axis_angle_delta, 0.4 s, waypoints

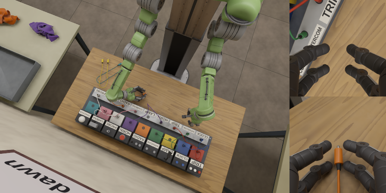R 406 -105 27, -51 65 -56, 79 62 0, 16, tips 18 -16 146, 18 16 147, -18 16 147, -18 -17 147. L 463 263 167, 1 0 -100, -88 -47 0, 24, tips 18 20 147, 18 -20 146, -18 -20 146, -18 20 147. Base. Camera 703 43 1237, -23 -10 -97, -41 91 0

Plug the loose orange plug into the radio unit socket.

right position: 0.0 0.0 -0.3; gripper: 0.8; thumb: 0.0 0.5 0.0; index: 0.0 -0.5 0.0; middle: 0.0 -0.5 0.0; ring: 0.0 0.5 0.0
left rotation: 0.36 0.93 -0.01 0.1; gripper: 2.4; thumb: 0.0 0.0 0.0; index: 0.0 -0.1 0.0; middle: 0.0 0.0 0.0; ring: 0.0 0.0 0.0
base: 0.0 0.0 0.0
